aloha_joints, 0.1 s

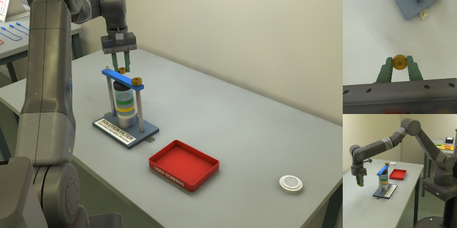R joints 9 54 49 0 77 -18, 702 -161 122, -1 1 -100, -16 99 1, 28. Torso joints 457. Camera -444 -193 668, 83 -10 -55, -14 -99 -4
[0.149, 0.946, 0.858, 0.006, 1.343, -0.311, 0.26, 0.457]

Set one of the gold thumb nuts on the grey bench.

[0.151, 1.000, 0.856, 0.008, 1.286, 0.033, 0.00, 0.457]
